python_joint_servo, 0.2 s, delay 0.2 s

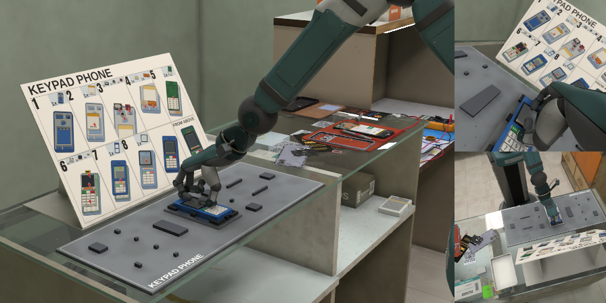R joints -3 33 109 -1 17, 644 50 18, 4 17 -98, 98 -19 1, 10, tips 18 29 103, 18 65 105, 6 44 70. Torso joints 675. Camera 74 1033 534, 43 -84 -33, -89 -45 -1
arm.servo_j([-0.045, 0.572, 1.907, -0.013, 0.291])
arm.gripper.move(0.010)
arm.move_thumb(0.018, 0.029, 0.103)
arm.move_index(0.018, 0.065, 0.105)
arm.move_middle(0.006, 0.044, 0.070)
torso.move(0.675)

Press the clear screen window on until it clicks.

arm.servo_j([-0.047, 0.588, 1.905, -0.014, 0.294])
arm.gripper.move(0.014)
arm.move_thumb(0.017, 0.026, 0.106)
arm.move_index(0.017, 0.068, 0.108)
arm.move_middle(0.006, 0.044, 0.072)
